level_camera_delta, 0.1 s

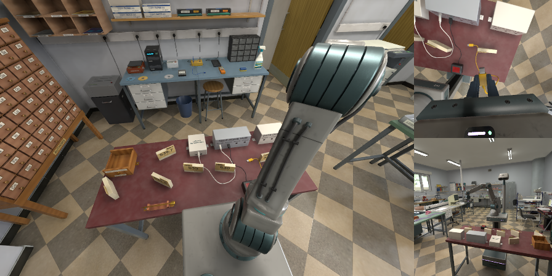R 396 420 477, -1 100 -1, 90 1 43, 16. Base. Head -9 49. Camera 804, 0 75 66, 100 0 0

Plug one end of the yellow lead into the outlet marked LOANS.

R533577528500511499485 B500500500
